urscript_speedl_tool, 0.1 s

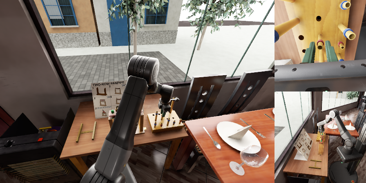R 202 652 595, 0 100 0, 17 0 -99, 24. Base. Camera 766, 0 59 81, 100 0 0

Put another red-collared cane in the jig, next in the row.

speedl(in_tool([0.000, 0.000, 0.000, 0.00, 0.00, 0.00]), a=5)
rq_move(235)
set_base([0.000, 0.000, 0.00])
